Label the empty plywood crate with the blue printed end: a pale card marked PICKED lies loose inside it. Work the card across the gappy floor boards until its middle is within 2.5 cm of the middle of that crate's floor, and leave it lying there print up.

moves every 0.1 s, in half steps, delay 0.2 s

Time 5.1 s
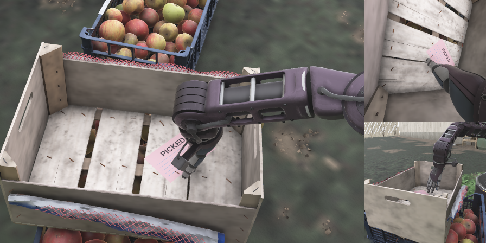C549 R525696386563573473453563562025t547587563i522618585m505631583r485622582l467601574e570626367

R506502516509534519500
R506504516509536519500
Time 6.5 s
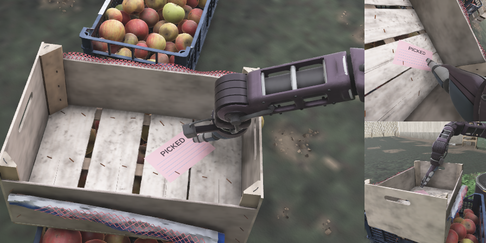C549 R525700395514591462484540590024t547587563i522618584m504628585r485622582l466603572e586625377

hold
R497498501499506502500
R491498500499516506500l500501499
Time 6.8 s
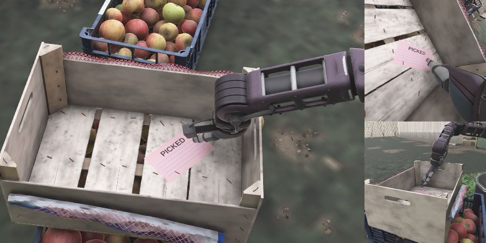C549 R525700395514591462484540590024t547587563i522618584m504628585r485622582l466604571e586625377

R486498502502526510500l500501499
R483500503503532512500
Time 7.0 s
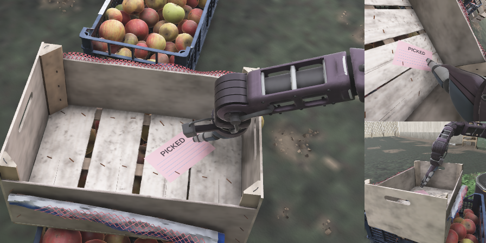C549 R525700395513591461485541590024t547587563i522618584m504628585r485622582l467603572e586626377

R482502505502536514500l500501498
R480504506500536513500
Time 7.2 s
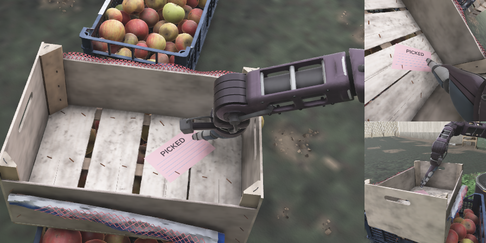C549 R523700396506592461492540591024t547587563i522618584m504628585r485622582l467604571e585626377

R480504506502536514500
R480504506502536514500l500501499e496514500
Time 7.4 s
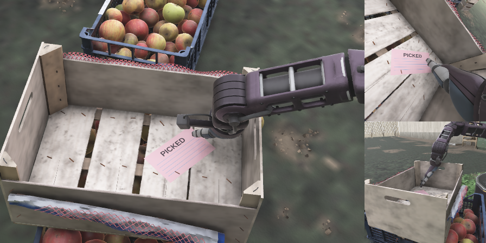C549 R521700396496592461502539592024t547587563i522618584m504628585r485622582l467604571e585626376

R481504507502536514500e499516502
R481504509502536514500
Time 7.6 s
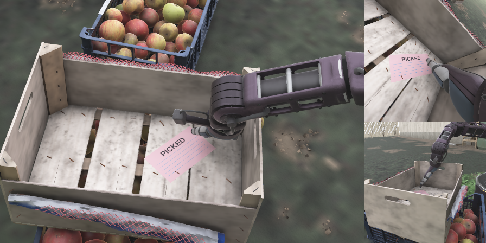C549 R519701397488592462511539591024t547587563i522618584m504628585r485622582l467603572e584627376

R482502509502534514500l499501498
R482502509501532512500
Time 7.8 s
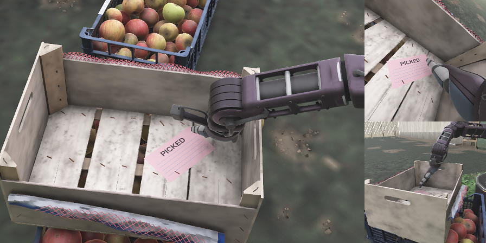C549 R517701398479591465520539590024t547587563i522618584m504628585r485622582l467604571e584628376

R488504507500524509500
R492506503l500501499
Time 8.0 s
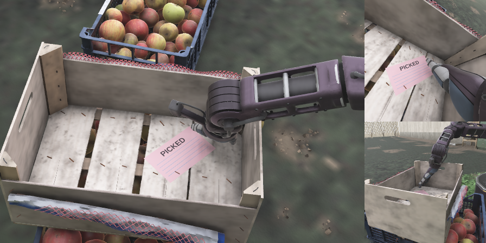C549 R515702399471590468528540587024t547587563i522618584m504628585r485622582l466604571e584629376

Rl500501499
R500504500
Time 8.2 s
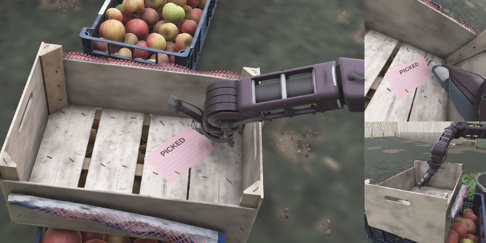C549 R514702400466589470534541585024t547587563i522618584m504628585r485622582l466603572e583630376

R500506500i501502497l500501498
R500514500
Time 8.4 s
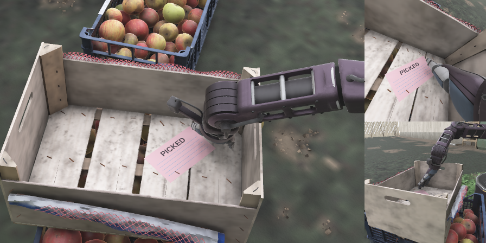C549 R513703400466589470534541585024t547587563i522618584m504628585r485622582l466604571e582630376

R494512495l500501499
R485506491l500501499
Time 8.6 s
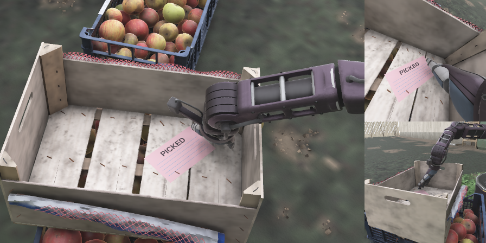C549 R513704400466589470534541585024t547587563i522618584m504628585r485622582l466604571e582631376

R470500484m500499501
R456498477m500499502l500501499
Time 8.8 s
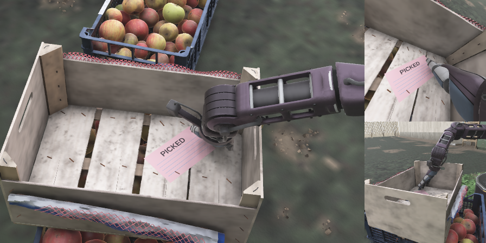C549 R513705400466589471534541585024t547587563i523618584m503630584r485622582l467604571e582632376

R446496470e457526473
R442496468
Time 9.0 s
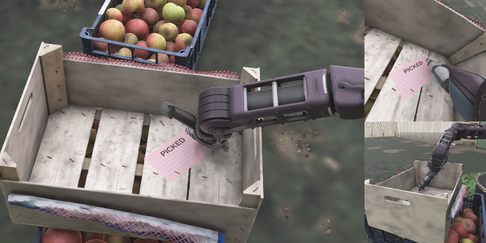C549 R510705398466590471534541585025t547587563i523618584m503630583r485622582l467604571e580632374

R442498468m500498503
R440496468m501496504
